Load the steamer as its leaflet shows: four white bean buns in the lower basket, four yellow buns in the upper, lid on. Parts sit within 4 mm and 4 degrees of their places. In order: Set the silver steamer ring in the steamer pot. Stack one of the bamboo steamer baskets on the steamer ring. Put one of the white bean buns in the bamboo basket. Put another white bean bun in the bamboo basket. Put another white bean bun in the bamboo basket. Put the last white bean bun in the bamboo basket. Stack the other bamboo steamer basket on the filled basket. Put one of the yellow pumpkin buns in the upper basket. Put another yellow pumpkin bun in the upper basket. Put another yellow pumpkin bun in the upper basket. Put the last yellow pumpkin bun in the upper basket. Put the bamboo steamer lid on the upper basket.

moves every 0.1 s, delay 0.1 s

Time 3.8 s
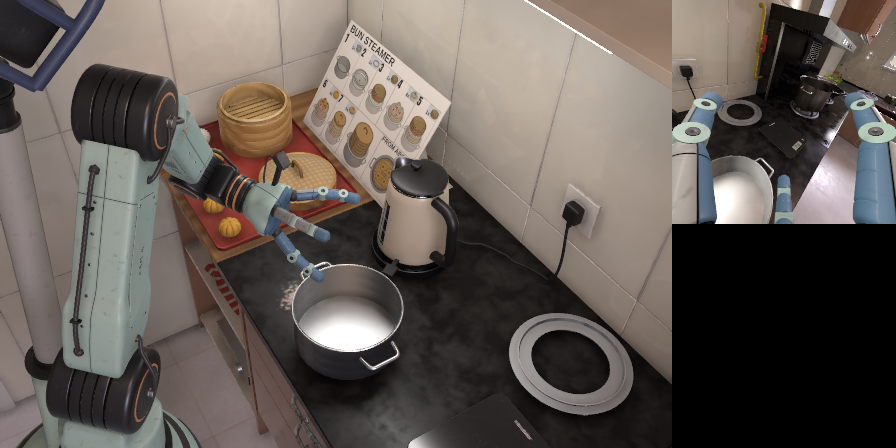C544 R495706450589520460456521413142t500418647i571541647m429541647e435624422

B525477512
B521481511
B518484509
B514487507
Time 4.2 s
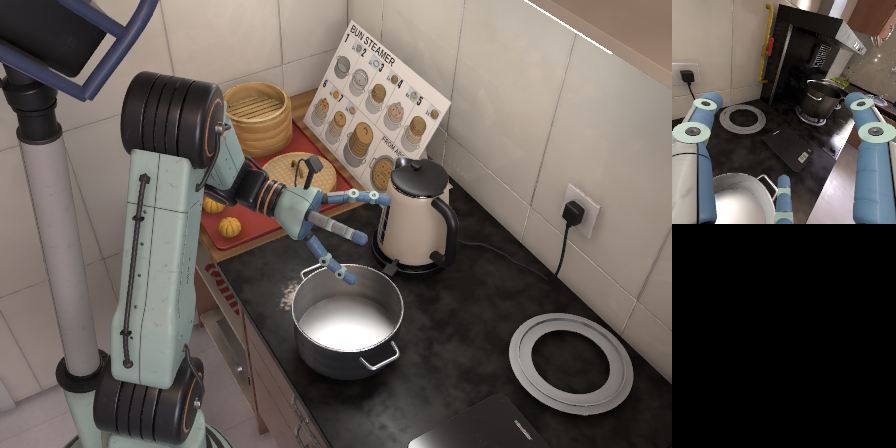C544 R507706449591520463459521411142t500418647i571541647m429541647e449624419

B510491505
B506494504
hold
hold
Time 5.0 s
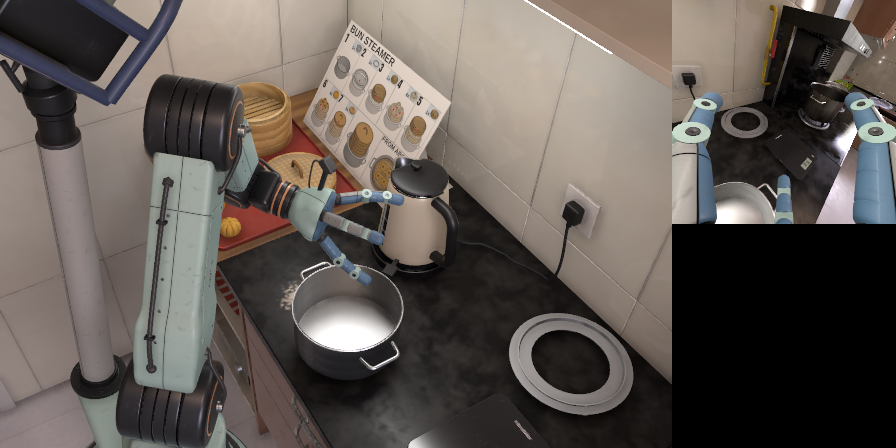C544 R512706449592520465461521410142t500418647i571541647m429541647e454624418

hold
R502501500501500500500t500501500i499500500m501500500
R511507499504501503500t500512500i490494500m510494500
R522513498508503506500
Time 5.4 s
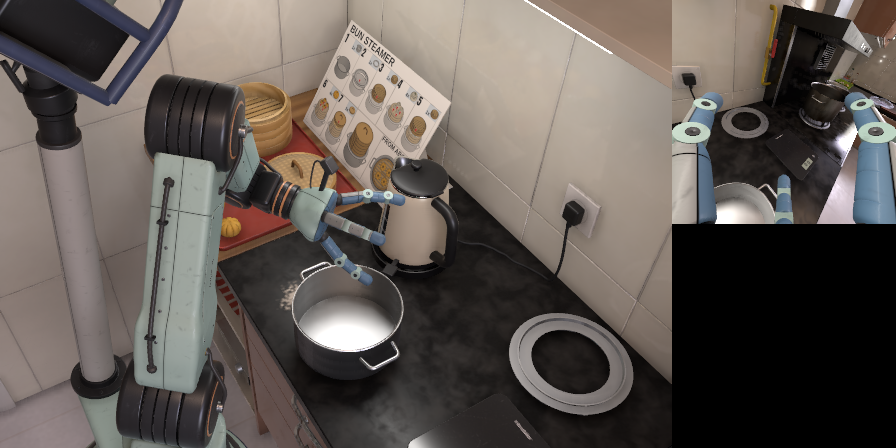C544 R513707449591521465461522411142t500419647i570541647m430541647e455624418

R529517498511504508500t500511499i491495499m509495499
R532520498513504509500t500507499i491495499m509495499
R532520498514505510500t500506500i490495500m510495500
R531519498514506511500t500505500i490494500m510494500
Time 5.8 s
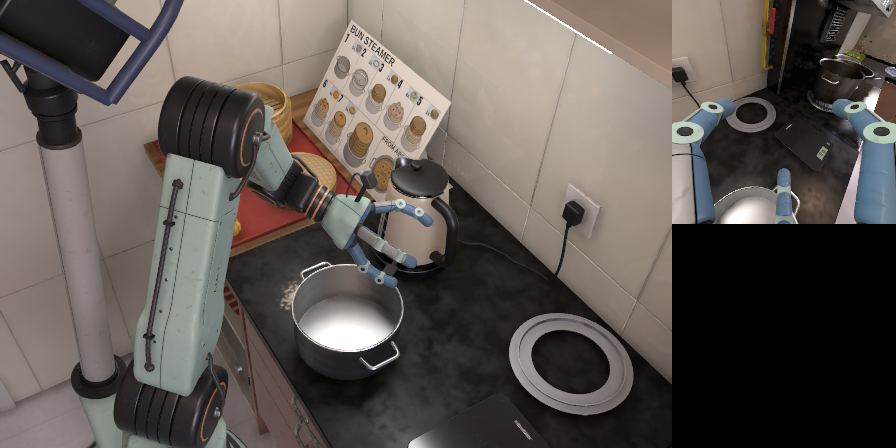C544 R526715448585538464452532418116t500433646i557533646m443533646e459625416

R531519498514507511500t500506500i489494500m511494500
R529518498514507510500t500507500i490494500m510494500
R529518498514507510500t500508500i490494500m510494500
R528518498513508510500t500508500i490494500m510494500
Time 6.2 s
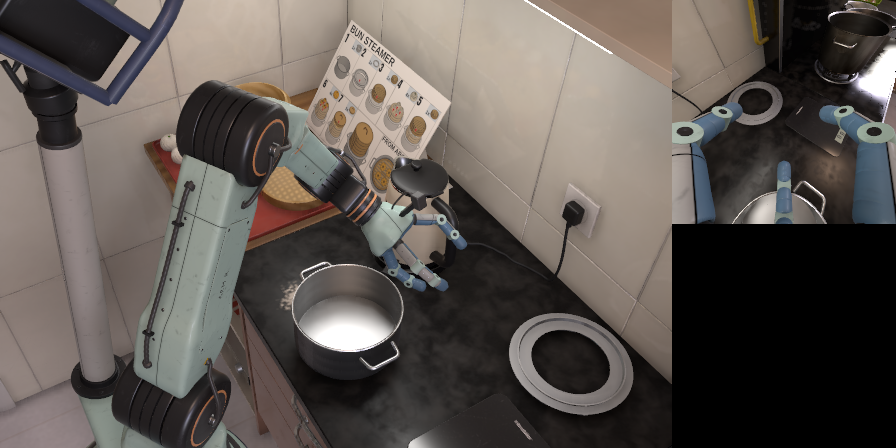C544 R539724447574558465437539432092t500441646i544526647m456526647e466625414

R528517498513509509500t500508500i496497500m504497500
R529517498513509509500t500509500i496497500m504497500
R528518497513509509500t500510500i497498500m503498500
R529519497513510509500t500503500i494497499m506497499
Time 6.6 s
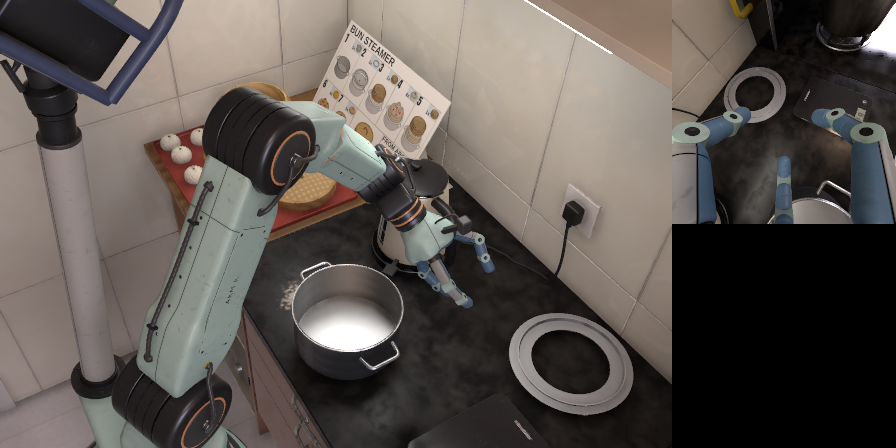C544 R551732446560574469423541450074t500452647i538521647m462521647e473628414

R529518498512511509500t500513498i481489495m519489495
R530518498512512509500t500504499i496498499m504498499
R530519497511512508500t500515497i487493496m513493496
R530519497510512508500t500498501i510506502m490506502
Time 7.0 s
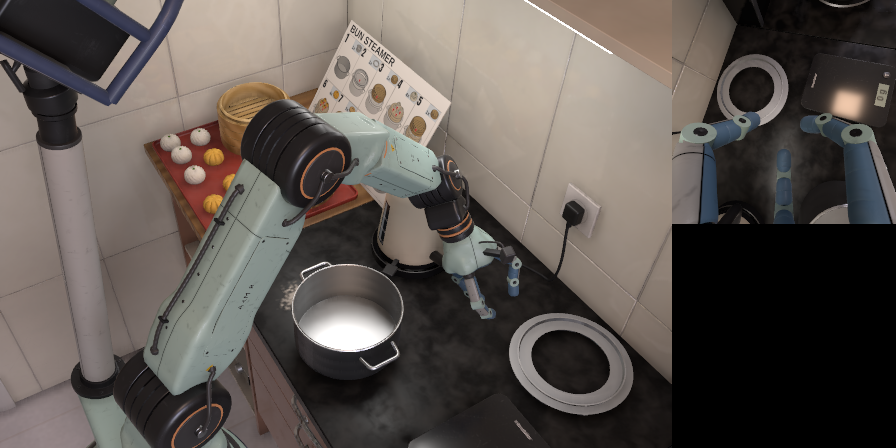C544 R564741445544586474411537472051t500461645i527515644m473515644e483633415

R530520497510512508500i509505502m491505502
R531520498510513509500t500493502
R532520498510513509500
R532521497510513509500
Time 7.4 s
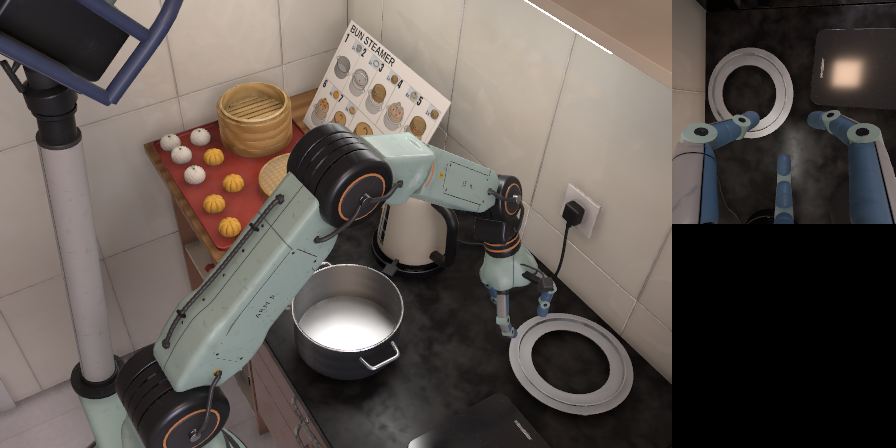C544 R577750444527594480404527496064t500460646i534520646m466520646e496643416

R532522497510513510500
R532523497510512510500
R533525497510510509500
R532527497509510508500
